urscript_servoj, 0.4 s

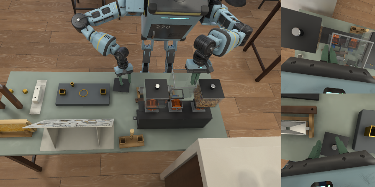R joints 70 74 -72 133 49 -64 44, 400 -295 83, 36 13 -92, 35 -94 1, 46. L joints 129 12 -83 73 86 -97 61, 595 41 387, 29 2 -96, 1 -100 -1, 3. Torso joints 431. Base. Camera 1146 -321 1210, -50 9 -86, 4 100 8
servoj([1.2304, 1.2992, -1.2591, 2.3260, 0.8610, -1.1083, 0.7666]) # right
rq_move(147) # right
servoj([2.2545, 0.2033, -1.4432, 1.2702, 1.4980, -1.6908, 1.0683]) # left
rq_move(249) # left
set_torso([0.431])
set_base([0.000, 0.000, 0.0000])

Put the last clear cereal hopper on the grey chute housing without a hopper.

servoj([1.2141, 1.4217, -1.2685, 2.3255, 0.9599, -1.0210, 0.6022]) # right
servoj([2.2494, 0.1588, -1.4727, 1.1155, 1.4765, -1.6415, 0.9571]) # left
rq_move(255) # left
set_torso([0.428])
set_base([0.000, 0.000, -0.0001])
